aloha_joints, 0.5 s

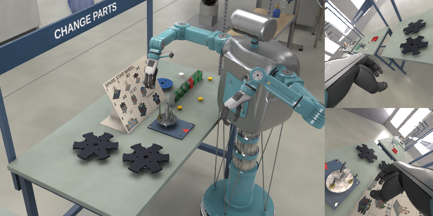R joints 82 77 -74 114 89 -58 1, 461 -305 227, -1 0 -100, 80 60 0, 30, tips 15 24 124, 22 70 125, 4 69 125. L joints 98 76 -63 133 81 -91 55, 399 304 343, -1 0 -100, -100 0 1, 27, tips 15 -25 124, 22 -67 125, 4 -68 125. Torso joints 371. Base. Camera 1375 1456 1348, -41 -74 -54, -88 48 1
[1.710, 1.328, -1.096, 2.320, 1.406, -1.594, 0.957, 0.29, 0.015, -0.025, 0.124, 0.022, -0.067, 0.125, 0.004, -0.068, 0.125, 1.437, 1.336, -1.286, 1.989, 1.558, -1.013, 0.009, 0.32, 0.015, 0.024, 0.124, 0.022, 0.070, 0.125, 0.004, 0.069, 0.125, 0.371, 0.000, 0.000, 0.000]

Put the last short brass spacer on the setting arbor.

[1.709, 1.329, -1.096, 2.320, 1.406, -1.593, 0.956, 0.28, 0.015, -0.025, 0.124, 0.021, -0.067, 0.125, 0.004, -0.067, 0.125, 1.437, 1.336, -1.286, 1.993, 1.547, -1.013, 0.014, 0.31, 0.015, 0.024, 0.124, 0.021, 0.070, 0.125, 0.004, 0.070, 0.125, 0.371, -0.094, -0.060, -0.162]
